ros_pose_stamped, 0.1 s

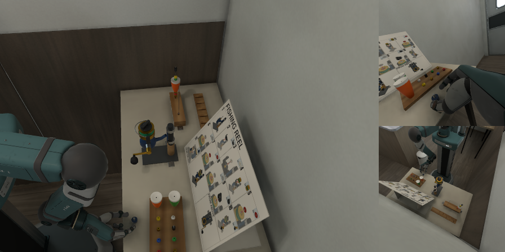R 435 -59 26, 78 39 -50, 45 -90 0, 21, tips 15 22 125, 15 71 126, 6 44 74. Base. Camera 556 -442 973, 11 63 -77, 99 -12 4
pose: {position: {x: 0.4345, y: -0.0589, z: 0.0262}, orientation: {x: -0.842, y: -0.198, z: -0.489, w: 0.114}}
gripper: {position: 0.0206}
thumb: {thumb_x: 0.0150, thumb_y: 0.0218, thumb_z: 0.1246}
index: {index_x: 0.0153, index_y: 0.0713, index_z: 0.1256}
middle: {middle_x: 0.0064, middle_y: 0.0437, middle_z: 0.0743}
base: {forward: 0.0000, left: 0.0000, turn_left: 0.000}

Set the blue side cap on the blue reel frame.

pose: {position: {x: 0.4451, y: -0.0539, z: 0.0151}, orientation: {x: -0.840, y: -0.205, z: -0.488, w: 0.119}}
thumb: {thumb_x: 0.0148, thumb_y: 0.0220, thumb_z: 0.1245}
index: {index_x: 0.0152, index_y: 0.0713, index_z: 0.1256}
middle: {middle_x: 0.0063, middle_y: 0.0437, middle_z: 0.0746}
